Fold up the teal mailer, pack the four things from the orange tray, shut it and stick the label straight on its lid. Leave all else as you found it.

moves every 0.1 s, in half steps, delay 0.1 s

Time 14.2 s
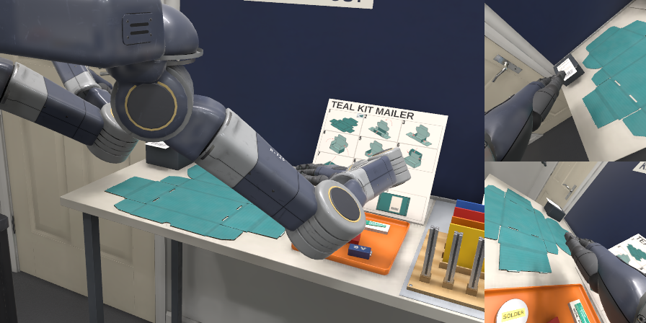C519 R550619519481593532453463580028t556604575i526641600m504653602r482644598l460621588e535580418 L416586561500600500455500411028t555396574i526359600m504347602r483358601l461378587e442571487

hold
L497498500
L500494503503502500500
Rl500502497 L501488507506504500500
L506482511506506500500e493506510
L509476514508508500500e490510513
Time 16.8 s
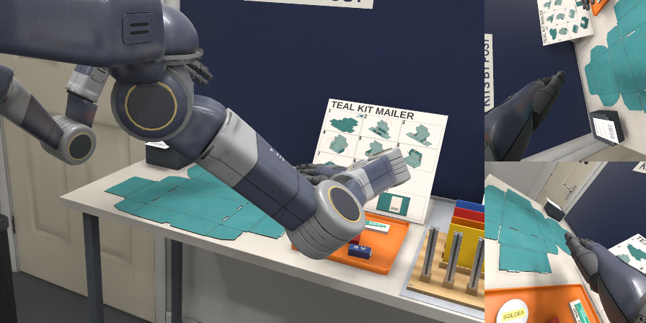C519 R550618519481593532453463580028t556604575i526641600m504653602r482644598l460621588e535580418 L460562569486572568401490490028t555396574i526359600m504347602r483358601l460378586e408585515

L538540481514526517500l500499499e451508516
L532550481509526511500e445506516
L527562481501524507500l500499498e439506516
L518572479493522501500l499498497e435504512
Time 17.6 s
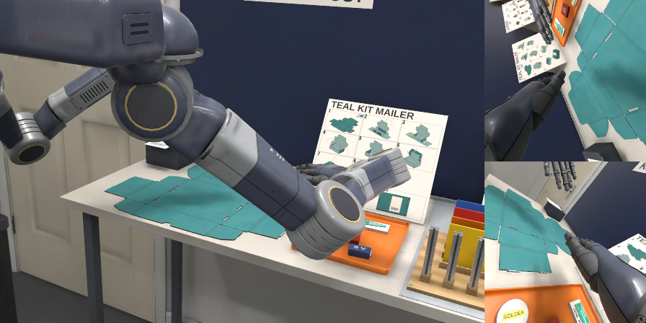C519 R550619519481593532453463580029t556604575i526641600m504653602r482644598l460621588e535580418 L470592559505578562403489521028t555396574i526358600m504347602r483360603l460377586e379587520

L481574465460498481500l499498497e428502491
L478568462457494481500e433500488
L476560462457492481500r500497496e440500484
L476554465459488482500l500499498e446500481
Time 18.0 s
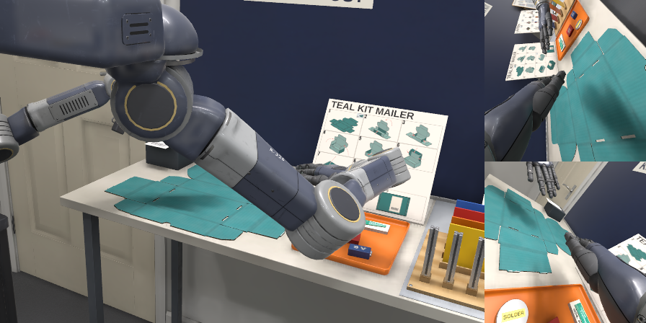C519 R550618519481593532453463580029t556604575i526641600m504653602r482644598l460621588e535580418 L467607551514591538402507519028t555396574i526358600m504347602r482358601l460377585e367588519

L477546466462486485500e453500482
L480538469464486485500i500499499l500499499e459500482
L480532472466486486500l500499499e463500481
Rl500502497 L481526476469484486500i500498497l500499498e467500482
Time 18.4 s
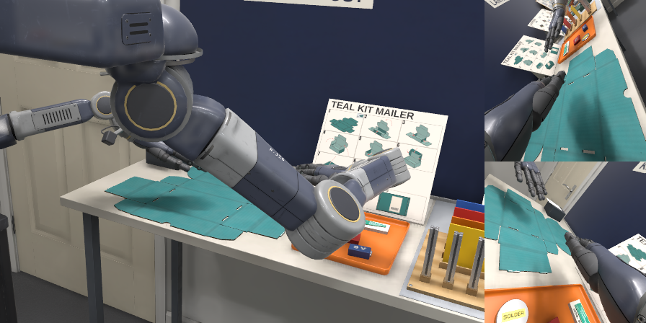C519 R550618519481593532453463580029t556604575i526641600m504653602r482644598l460621587e535580418 L462618542524597510403523502028t555396574i526358599m504347602r483358601l460377585e353588513

L484520479473486488500i500499498l500498498e473500485
L486516483477488492500e479500488
L489512489482490493500i500500499l500499498e484498490
L493508490486492495500l499499498e489498492
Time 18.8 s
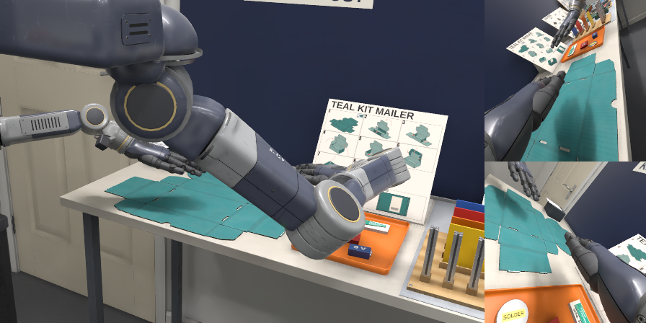C519 R550618519481593532453463580029t556604575i526641600m504653602r482644598l461621588e535580418 L459621538531595495405530487027t555396574i526360601m504347602r483358601l460377585e348588509

L494506492490494496500i500499499e494500494
Li501496495l499498498
hold
L497498500500500500500
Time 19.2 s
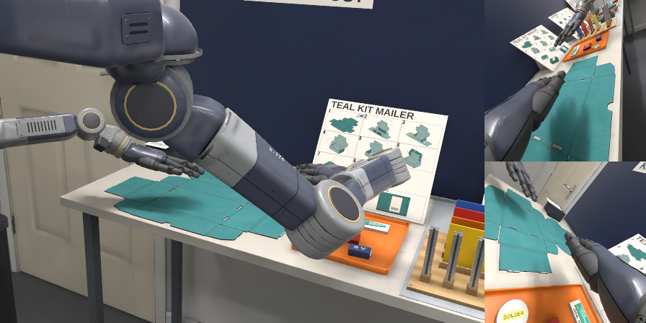C519 R550619519481593532453463580029t556604575i526642600m504653602r482644598l461621588e535580418 L459622537532594491406531483028t555396574i526359601m504347602r483358601l460377585e347588508

hold
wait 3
Ri500501499 L497498497
hold
hold
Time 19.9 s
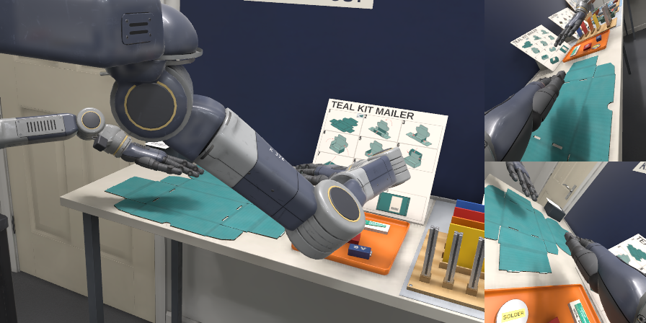C519 R550618519481593532453463580029t556604575i526642599m504653602r482644598l461621588e535580418 L458622538532594491406531483028t555396574i527359601m504347602r483358601l460376584e346588508

Ri500501498 L499504499
L499526499
L499550499
Ri500500499 L499570499500498500500
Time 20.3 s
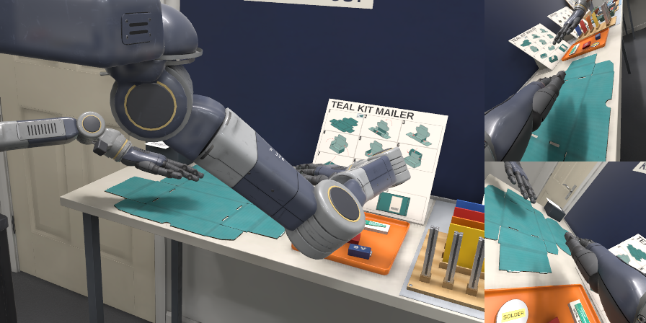C519 R550618519481593532453463580028t556604575i526641600m504653602r482644598l461621587e535580418 L458626538532594491406531483028t555396574i527359601m504347602r483358601l460376584e347589507

L499578499e515524479
Ri500501499 L499568499e514518486
Ri501504495 L500550497
L499538499
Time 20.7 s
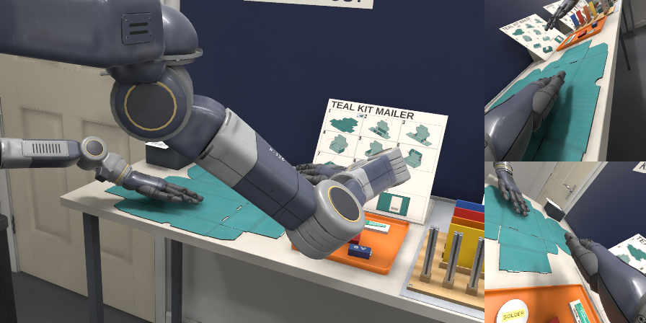C519 R550619519481593532453463580028t556604575i526640601m504653602r482644598l461621587e535580418 L459643538533594491407531482028t555396574i527359601m504347602r483356599l460376584e350595502

L497532497
Ri500503496 L494526486i500498497m500501501r499504504
Rl499502497 L488522472i500499498r498502501
L482518452i500499498m500503504r499504504
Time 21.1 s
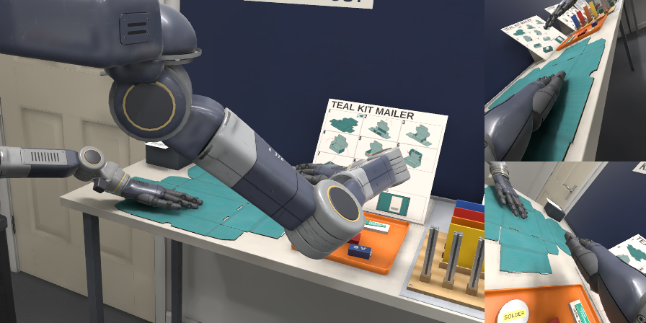C519 R550619519481593532453463580028t556604575i526640601m504653602r482644598l461622587e535580418 L458645536536593494408535481030t555396574i526357597m504344599r482352594l459375583e350598497

L477516438i501499498m501503504l501501501e476498476
L474516432i501500498m501504505r501505505e473496476
L474516435i502500498m501505506r501506505e474494478
L478516445r502506505l501503503
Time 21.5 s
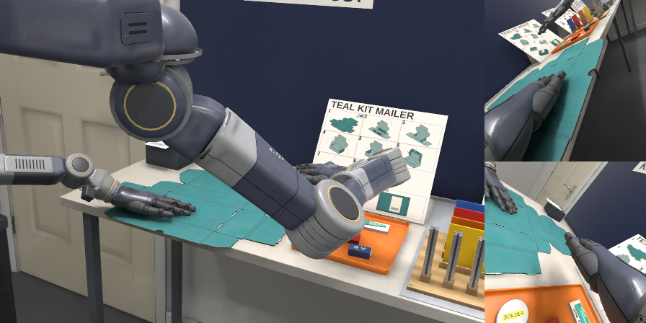C519 R550618519481593532453463580028t556604575i526641601m504653602r482644598l460621587e535580418 L454646524537593494408535481031t555396574i526356596m504344599r481352593l460375582e343598488

L481516456i501502500m501506507r502505504l501504504
L486514472i500501499r502504502
Li500501500m502507508r502505504
L494514492m502508509r501505505
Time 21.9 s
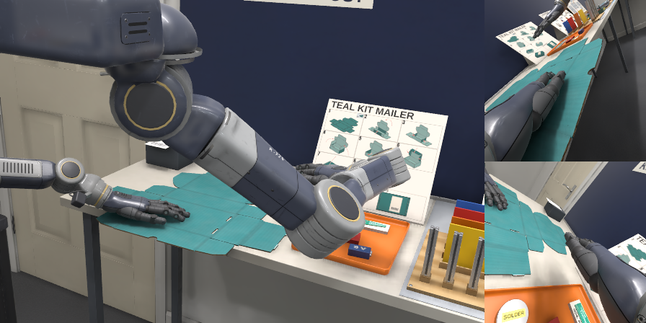C519 R550618519481593532453463580028t556604575i526641601m504653602r482644598l460621587e535580418 L452646519536593494408534481031t555396574i527357595m503344598r482353592l460375582e340597486

Li500501502r501505506l501504505
Li499501503m502509510r501505507
L487516487494508509500i499500502m503510511r501505508
L483516483494512509500r501506508l500504505
L486516486i499501502m503511511l500505506
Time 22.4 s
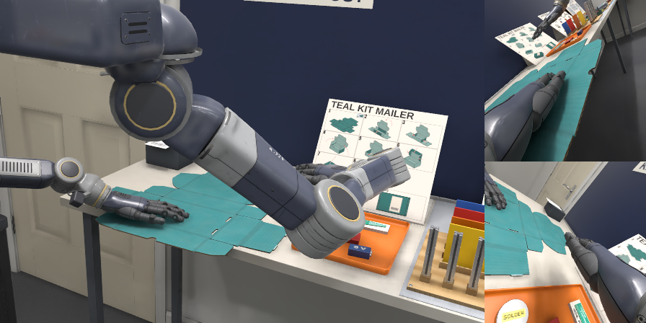C519 R550618519481593532453463580028t556604575i526641601m504653602r482644598l460621587e535580418 L451645518536593493408535484030t555396574i527356596m504344599r482353594l460376583e339596486

Lm503511512
Li500500501r501506508l501506506
Lm503511512r501507508l501506507
L491514492
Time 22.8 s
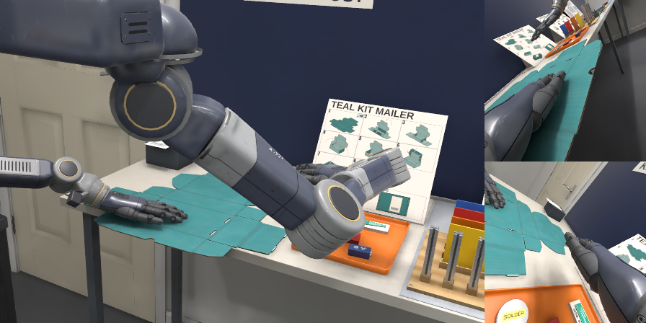C519 R550618519481593532453463580028t556604575i526641601m504653602r482644598l460621587e535580418 L451645517537593493408535484030t555396574i527356597m504345600r482353595l460377584e339596486

R499502499 L491496492r501507508
R499506501 L489476489497506511500m502510510
R500510503500498500500 L479474476506512514500m502509508r501505507l500504504
R499512501 L466478464514520517500i500500499m501505504r500501502l499498498
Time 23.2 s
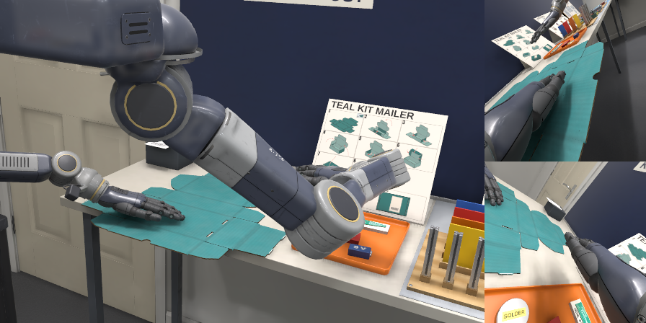C519 R550620519481593532453463580028t556604575i526641601m504653602r482644598l460622587e535580419 L449641516533594492406532487026t555396574i527357597m506353609r483360602l461382590e338595487

R499514501 L456482460517524517500m500502501r499497496l499496495
R499514501 L453484462521524515500i500500499m499499499l499496495
R500514503500498500500 L453484471521524515500i500501500m498493494
R500514503 L453484479520524514500i500501500m498492493r500496495
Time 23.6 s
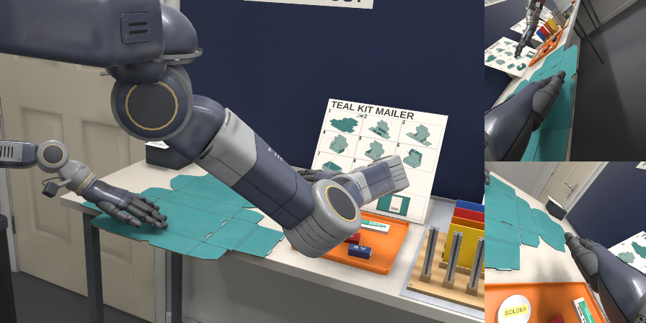C519 R550623520480593532452463579028t556604575i526641600m504653602r482644598l460622587e535580420 L440638508521598502403521508024t555396574i526359600m506355610r483360603l460378586e330588489

R500514503 L455486486519524513500i501497496m499494493
R500514503 L460492492517520511500i501495494m500497496l500499500
R500514503501498499500 L476510496511512508500
R500514503 L489530497504506504500
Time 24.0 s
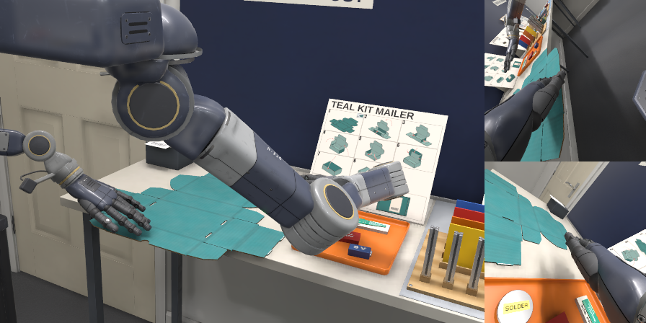C519 R551626521480593532451463579028t556604575i526641600m504653602r482644598l460622587e534581423 L430636506514598514404510526027t555396574i527360601m505347602r483359602l460377585e324579492

R500514503 L497540500
R500514503 L500540503
R500512503500498500500 L500534503i500501500e508514497
R499508501 L500526503r500497496
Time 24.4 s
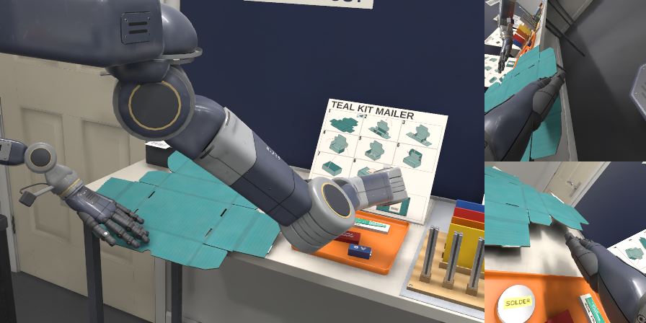C519 R551630522480593532450462578028t556604575i526641600m504653602r482644598l460622587e534581425 L430644507513598514404509528028t555396574i527359600m505347602r483358601l460377585e325579493

Li500501500r499497496
R499500499 L499504499i500495494r499497495
L499500499r498497495
Rl500501498 Lr498497495
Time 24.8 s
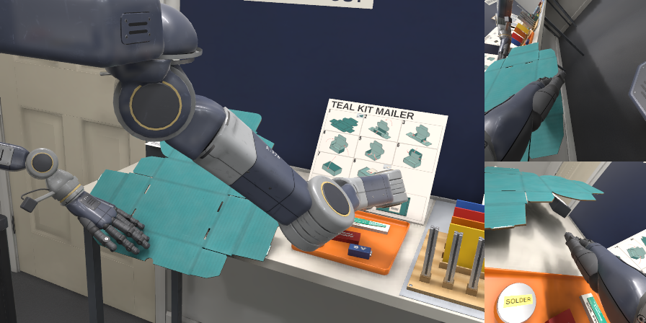C519 R551631522480593532450462578028t556604575i526641600m504653602r482644598l460622586e533581426 L430647507513598514404509528027t555396574i526360602m505347602r484357600l460377585e325581492

Lr498497495
Rl500502497 Li500501500r497497494
R501500499l500502497 Lr497497494
Li500501500r497497493
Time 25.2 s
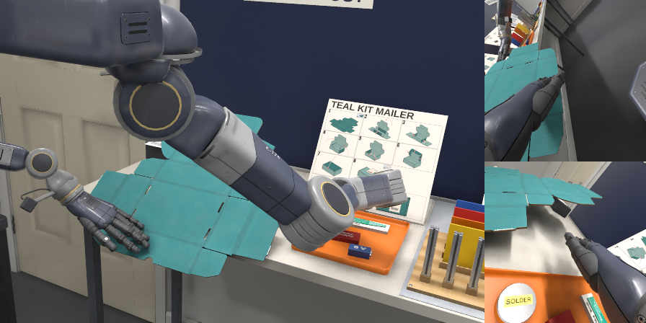C519 R551631522480593532450462578028t556604575i526641600m504653602r482644598l461621587e533581427 L430647507514598514404509528027t555396574i526361603m505347602r483355598l460377585e325581492

Rl499502497 Li501495494r497496493
Lr497496492
Lr498501498
Lm499501501r501501502
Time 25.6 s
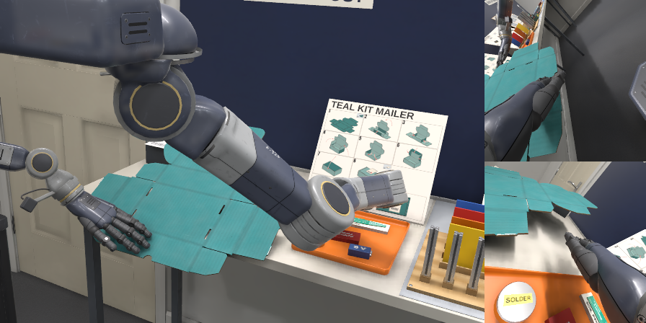C519 R551631522480593532450462578028t556604575i526641600m504653602r482644598l460621588e533581427 L430646507514598514404509528028t555396574i526360601m505346601r480351590l460377585e325581492

R496508501 Li500501500r502502505
R490524507 Li500497496m499501502r502502505
R482538513 Lr501501502
R475550520e488508527 Lm498501502r501502503
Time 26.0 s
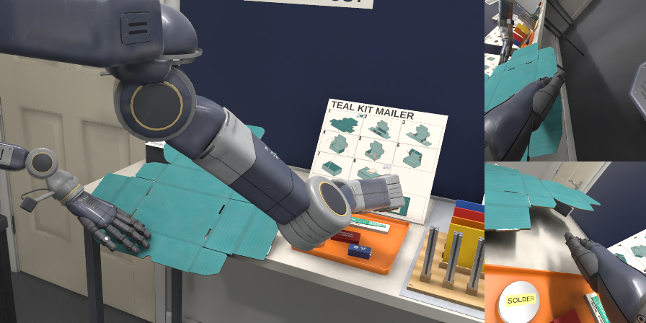C519 R549636524479593532450462578028t556604575i526641600m504653602r482644598l460621588e532583429 L430646507514598514404509528028t555396574i526360601m505346602r482352594l460377585e325581492

R465548527500498500500 Lm498500500r501502503
R454532533500494500500 Li500501500r501503504
R445516539500494500500 Li501497497m499500500r501504505
R438506543500492500500 Lm499500499r501504505
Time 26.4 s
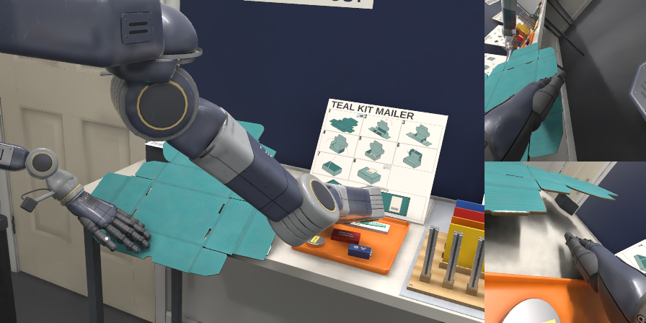C519 R540644532478593531447462576028t556604575i526641600m504653602r482644598l460621588e529584436 L430646507514598514404509528027t555396574i526361602m504346602r482353595l460377585e325581492

R435498543501490499500 Lm500501500r501504505
R435496540501492499500e490498527 Li500500499m501500500r500504504
R435494540500492500500e492496528 L499500499i500500499r499503503
R437492539500492500500e488496533 L499498499i500500499r499503503
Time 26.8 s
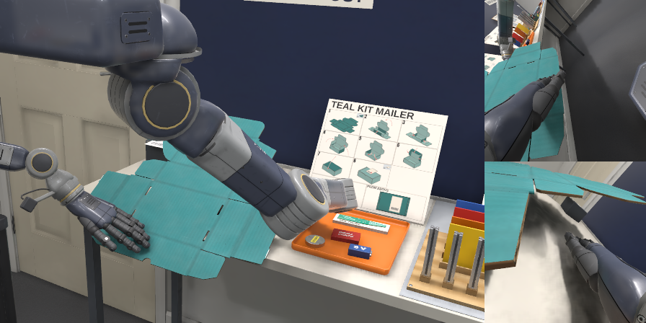C519 R526644541476593529442463572028t556604575i526641600m504653602r482644598l460621587e526584443 L430646507514598514404509528028t555396574i527360601m504346602r484356598l460377585e325581492

R448494530500494500500 L499478499i500497496
R469496517500496500500 L499448499r499502502
R487496507 L504442499497496497500r498500500
R496496501 L513458504490490490500r499499499
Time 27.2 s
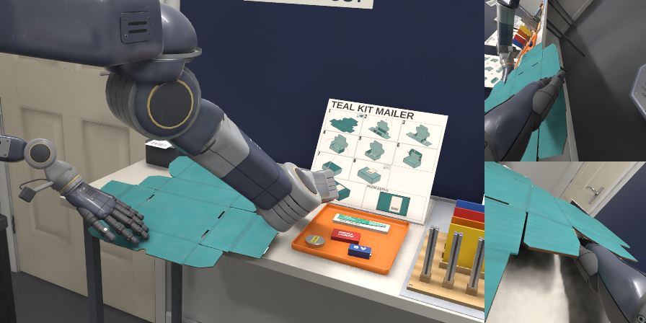C519 R518643547476593528439463570028t556604575i526641600m504653602r482644598l460621587e524584447 L430638507514598513404510527028t555396574i526360601m504347602r482358600l460377585e324579492

L521480510483484486500r500498498
L528500517479480482500r500498498
L533510518477480478500e520534483
L536512518477480478500
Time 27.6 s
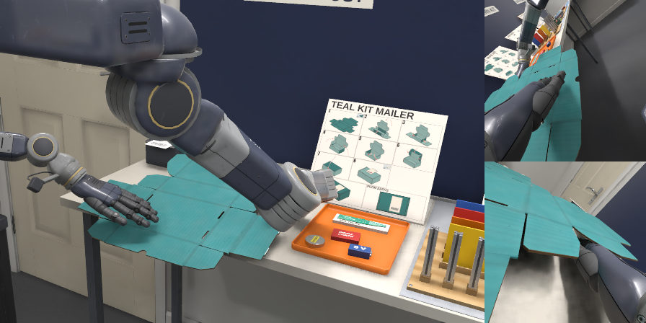C519 R518643547475593528440463570029t556604575i526641600m504653602r482644598l460621587e524584447 L437636510526596501404526511028t555396574i526360601m504347602r482355598l460377585e326583490

L536512515479480479500
L533516512481482482500
Ri500500499 L527524510486486486500
L517532505490492490500
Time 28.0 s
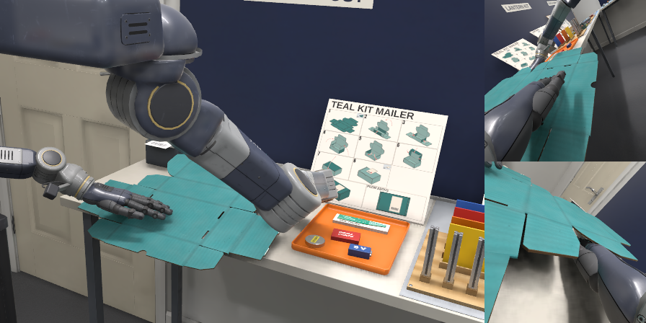C519 R518643547476593528440463570029t556604575i526641600m504653602r482644598l460622587e524584447 L444639513539592492408538494028t555396574i526360601m504347602r482355598l460377585e330589486

Ri500500499 L507542501494496494500
Ri501504495 L501550499l501502502
L500552497r500501501l500503503
L497552497i500497496m500501501l499504504
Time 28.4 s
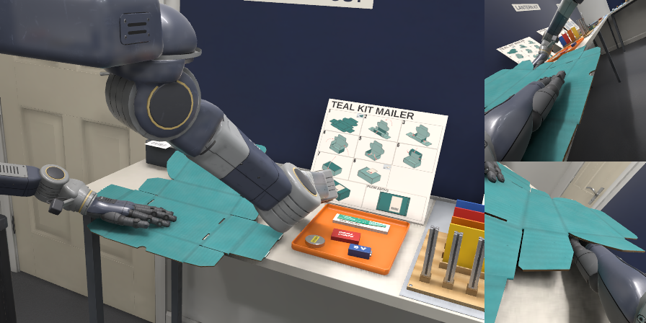C519 R518643546476593528440463570028t556603575i526640601m504653602r482644598l460622587e524584447 L446647514546589491411545490030t555396574i527357598m505344599r483351592l461373580e336596479

Rt501500500l500502497 L496548496i500503503
Ri500503496 L496540496t499500500i499503503m499504505r499505506l499505506
Rt499501499 Lm499505506r499507509l499506508
Lt499499500i499504504m499506507r499508510l499507509
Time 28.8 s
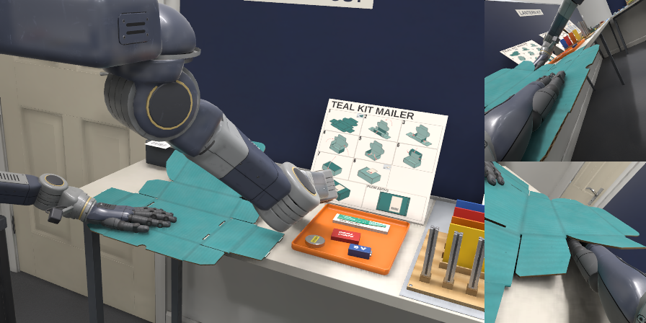C519 R518643546475593528440462570028t557603575i526640601m504653602r482644598l461622587e524584447 L447649514549587492413548491032t554396574i527355595m505343597r483350591l460372577e338598476

Li499504504r499509511l499508510
R491496497501496501500 Li499504503m499507508r499508509l499509511
R474490495503490503500 Lt501500500i499505503r499508510l499509511
R453486493503482503500 Lt502501500i500502500m499507508r499509510l499510511
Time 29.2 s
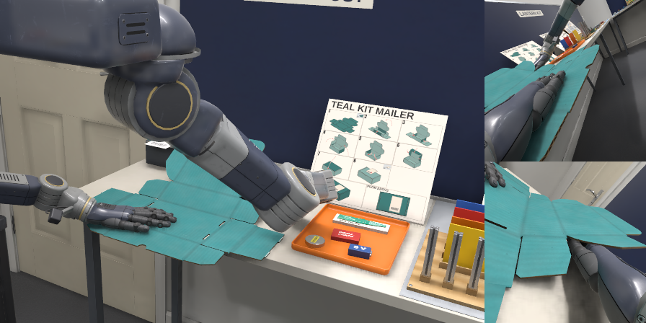C519 R516642546474592529439461569027t554604574i526640601m504653602r482644598l461622587e524584447 L447649514549587493413548491031t555396574i527355596m504344598r482351592l460373579e338598476

R435484495504476504500 Lt500500501m500508508r499509510l499510512
R431480491506474506500 Li500504502m500508509r499510511l499511512
R433478482504472504500 Lt500500501i500503501r499510511l499511512
R444482468503476503500e505504483 Lt500501500i500502501l499512513
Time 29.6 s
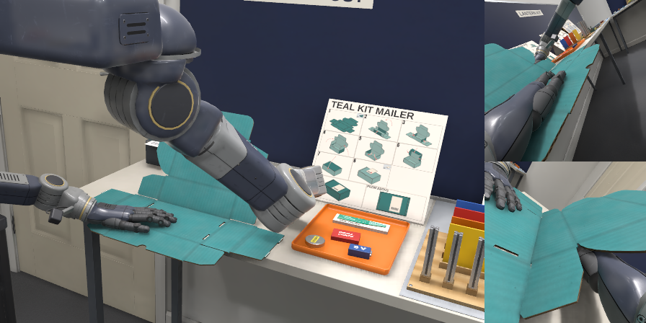C519 R503638545465590527429456556027t553605574i526640601m504653602r482644598l461622587e522585449 L447649514549587493413548491030t555396575i527356594m505344599r482352593l460373580e338598476

R457488450501486499500t503499500 Li500501502m499508509r499511512l499512513
R465502438499494496500t507498499 Lt495498500m499509510l500513514
R468520435t508498499 Lt492497500i499501503r499511512l500514514
R474532447499498496500t509497499 Lt498499500i500502503m500510511r500512513l500515515
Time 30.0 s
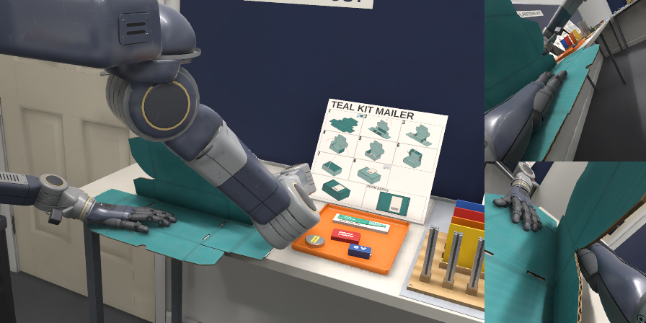C519 R494637534464590523424457549026t550606574i526640601m504653602r482644598l461622587e523588440 L447649514549587494413548491030t555396575i527357594m504345600r482352594l459374581e338598476

R483536466 Lt501500500i500502503r500512513l500515515
R491536483t509497500 Lt504501500i500502503m500510511r500513513l500515515
R493538490t509496502e496504499 Lt502501500i499502503r500514514l500516515
R494538492t510495503e496504499 Lt501501500i499502504m500510510l501517516
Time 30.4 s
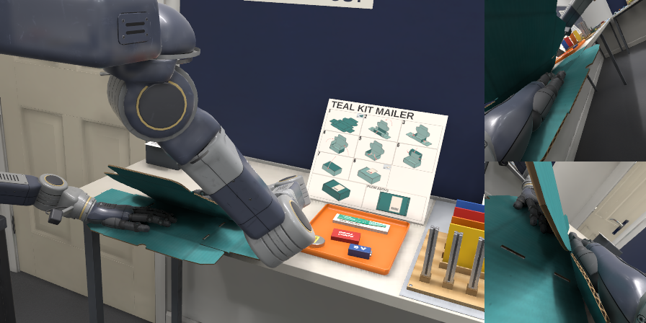C519 R492641529463590523425457550024t550608571i526640601m504653602r482644598l461622587e521593433 L447648514550587494413549491029t556396574i527357596m504346602r482354596l459375583e338598476

R496536493t511494503 Li500502503m500509509
R496534493501498493500 Li500502503r500514513l501517516
Rt511494504 Lt503501500i500500501m500509509l501517515
Rt511494504 Lr500514513
